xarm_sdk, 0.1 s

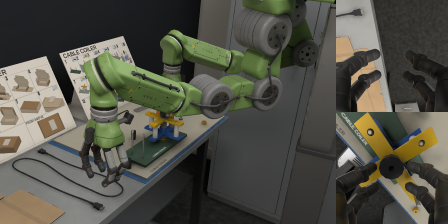R 406 3 137, 0 0 -100, 76 -65 0, 43, tips 18 -29 147, 18 29 147, -18 29 147, -18 -29 147. L 336 565 203, 1 0 -100, -96 28 -1, 35, tips 18 25 147, 18 -25 147, -18 -25 147, -18 25 147. Base. Camera -95 1259 737, 34 -85 -41, -91 -40 7
right.set_servo_cartesian([405.6, 3.1, 136.7, -180.0, -0.2, 49.1])
right.set_gripper_position(288)
right.move_thumb(18.4, -29.2, 146.5)
right.move_index(18.4, 29.5, 146.6)
right.move_middle(-18.4, 28.7, 146.8)
right.move_ring(-18.4, -28.7, 146.7)
left.set_servo_cartesian([335.9, 565.3, 202.5, -179.6, 0.1, -106.6])
left.set_gripper_position(234)
left.move_thumb(18.2, 25.5, 146.7)
left.move_index(18.4, -25.3, 146.7)
left.move_middle(-18.4, -24.8, 146.6)
left.move_ring(-18.4, 24.9, 146.5)
base.move(0.0, 0.0, 0.0)

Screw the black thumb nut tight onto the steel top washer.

right.set_servo_cartesian([405.5, 3.3, 137.0, -180.0, -0.3, 49.0])
right.move_thumb(18.4, -29.6, 147.0)
right.move_index(18.4, 29.5, 146.8)
right.move_middle(-18.4, 27.8, 146.0)
left.set_servo_cartesian([336.2, 565.3, 202.4, -179.6, 0.1, -106.6])
left.set_gripper_position(237)
left.move_thumb(18.1, 25.3, 146.6)
left.move_index(18.4, -25.5, 146.5)
left.move_middle(-18.4, -24.2, 146.5)
left.move_ring(-18.4, 24.4, 146.7)
base.move(-0.1, 0.0, 0.0)
